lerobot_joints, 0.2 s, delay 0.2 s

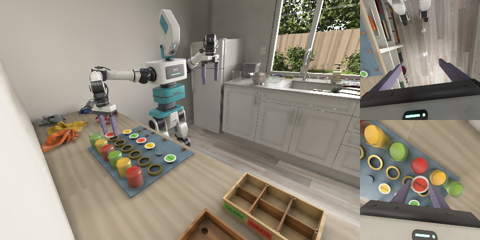R joints 44 106 -52 84 -78 85 47, 288 -656 1002, 0 1 -100, -91 -41 0, 61. L joints 125 9 -104 71 -55 95 -121, 471 22 1181, 0 0 -100, 0 100 0, 128. Torso joints 403. Base. Camera 1150 -922 1419, -67 62 -42, 70 71 -7
{"right_j1.pos": 44.3, "right_j2.pos": 105.5, "right_j3.pos": -52.2, "right_j4.pos": 83.6, "right_j5.pos": -77.9, "right_j6.pos": 84.7, "right_j7.pos": 47.0, "right_grip.pos": 48, "left_j1.pos": 125.4, "left_j2.pos": 8.9, "left_j3.pos": -103.8, "left_j4.pos": 71.0, "left_j5.pos": -54.7, "left_j6.pos": 94.8, "left_j7.pos": -120.7, "left_grip.pos": 100, "t1.pos": 402.9, "forward.pos": 0.0, "left.pos": 0.0, "turn_left.pos": 0.0}

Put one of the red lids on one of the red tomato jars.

{"right_j1.pos": 43.2, "right_j2.pos": 93.2, "right_j3.pos": -42.7, "right_j4.pos": 65.8, "right_j5.pos": -88.1, "right_j6.pos": 91.2, "right_j7.pos": 39.4, "right_grip.pos": 43, "left_j1.pos": 125.4, "left_j2.pos": 9.0, "left_j3.pos": -103.8, "left_j4.pos": 71.1, "left_j5.pos": -54.7, "left_j6.pos": 94.8, "left_j7.pos": -120.6, "left_grip.pos": 100, "t1.pos": 402.9, "forward.pos": 0.1, "left.pos": 0.0, "turn_left.pos": 0.0}
